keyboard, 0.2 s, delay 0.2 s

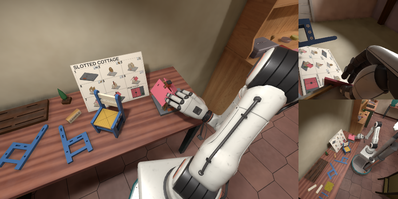R 119 579 472, -57 31 77, -64 -75 -17, 15, tips 21 48 177, 34 85 178, 9 85 178, -14 57 94, -30 55 84. Base. Camera 726, 0 78 63, 100 0 0

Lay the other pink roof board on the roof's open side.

> w2 i1 q5 l2 x1
